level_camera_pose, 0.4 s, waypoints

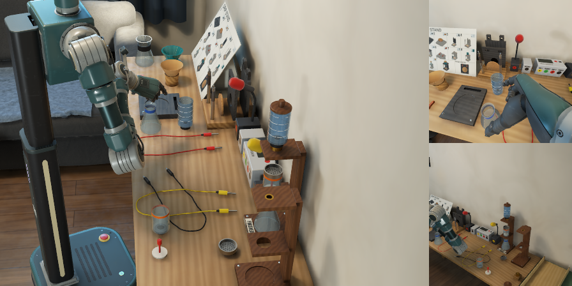R -195 1223 1957, -3 81 59, 100 1 3, 72, tips 15 -13 123, 15 105 124, 6 43 74, -10 39 69, -21 39 60. Base. Camera 2175, 2 59 80, 100 -4 0
R451806739497581559600501503072t500500500i500500500m500500500r500500500l500500500 B500500500

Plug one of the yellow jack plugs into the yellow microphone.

R453806738500581558600501500056t500513501i500487501r500500498l500500499
